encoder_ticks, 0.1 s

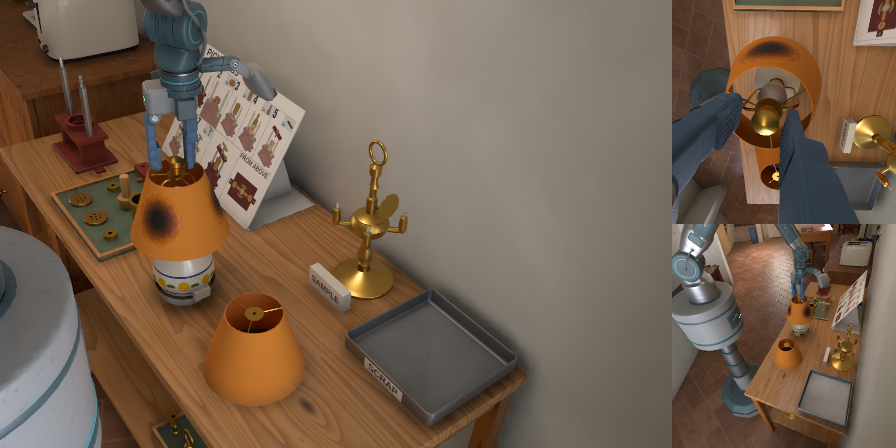R joints -18 42 107 0 31 137, 533 166 301, -1 0 -100, 87 -49 -1, 42. Torso joints 414. Base. Camera -142 -660 948, 65 47 -59, 62 -78 7
1841,2530,3267,2051,2396,3610,42,414,0,0,2048

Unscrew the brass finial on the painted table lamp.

1842,2523,3282,2048,2388,3877,42,414,0,0,2048
